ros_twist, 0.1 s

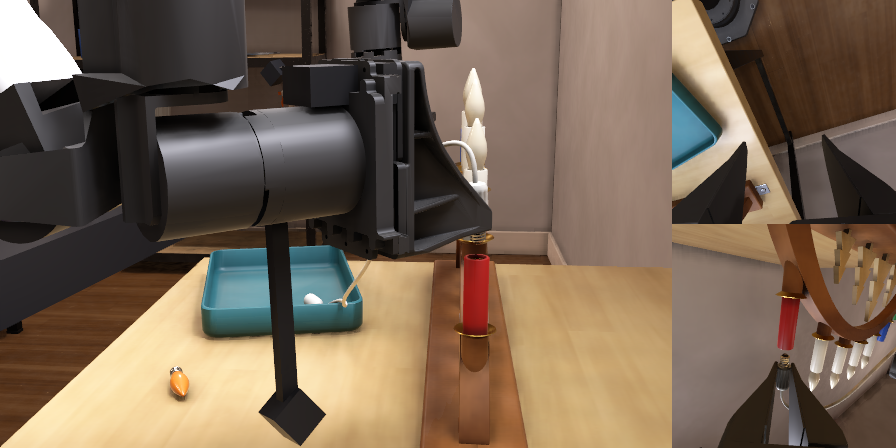R 602 -151 147, 65 76 0, -76 65 -1, 13. L 393 299 87, 6 2 -100, 5 100 2, 75. Camera 675 -632 257, -30 93 -23, 95 30 -1

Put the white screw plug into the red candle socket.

right_twist: {linear: {x: 0.001, y: -0.002, z: -0.014}, angular: {x: -0.04, y: 0.06, z: 0.00}}
right_gripper: {position: 0.009}
left_twist: {linear: {x: 0.000, y: 0.000, z: 0.000}, angular: {x: 0.00, y: 0.00, z: 0.00}}
left_gripper: {position: 0.075}
